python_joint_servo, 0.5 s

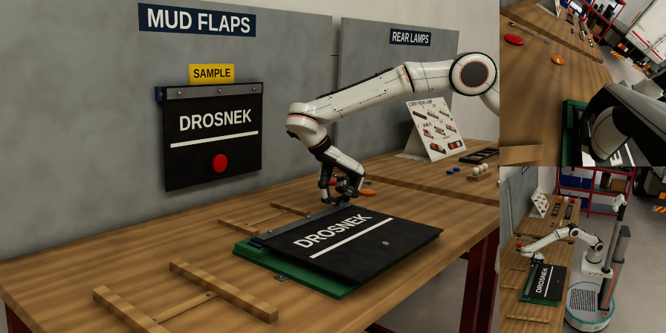R joints -32 47 66 -60 122 110, 600 233 42, 2 1 -100, -47 -88 -1, 0, tips 20 56 155, 28 70 155, 9 63 90, -15 60 81, -31 59 73. Torso joints 508. Base. Camera -101 1319 460, 68 -70 -23, -71 -70 1
arm.servo_j([-0.555, 0.818, 1.153, -1.048, 2.128, 1.924])
arm.gripper.move(0.000)
arm.move_thumb(0.020, 0.056, 0.155)
arm.move_index(0.028, 0.070, 0.155)
arm.move_middle(0.009, 0.063, 0.090)
arm.move_ring(-0.015, 0.060, 0.081)
arm.move_little(-0.031, 0.059, 0.073)
torso.move(0.508)
base.move(0.000, 0.000, 0.000)

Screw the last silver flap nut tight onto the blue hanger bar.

arm.servo_j([-0.507, 0.890, 1.035, -1.004, 2.311, 2.048])
arm.move_thumb(0.029, 0.090, 0.134)
arm.move_index(0.033, 0.046, 0.135)
arm.move_middle(0.009, 0.064, 0.089)
arm.move_ring(-0.015, 0.061, 0.080)
arm.move_little(-0.031, 0.059, 0.072)
